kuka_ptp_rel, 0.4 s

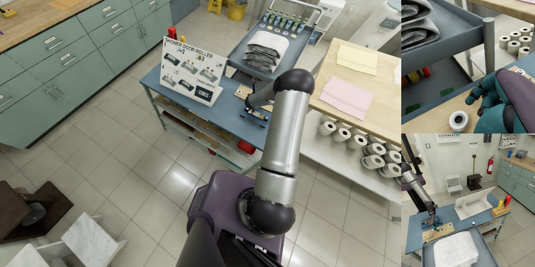R joints -9 68 6 81 47 -32 25, 744 114 826, 57 40 -72, 57 -82 0, 27, tips 15 18 124, 15 76 126, 6 44 74, -10 40 66, -21 39 59. Torso joints 716. Base. Camera 0 179 1580, 40 17 -90, 39 -92 0

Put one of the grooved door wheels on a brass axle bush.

PTP_REL {A1 -0.35, A2 3.36, A3 -0.17, A4 -3.90, A5 0.58, A6 0.38, A7 -0.67}
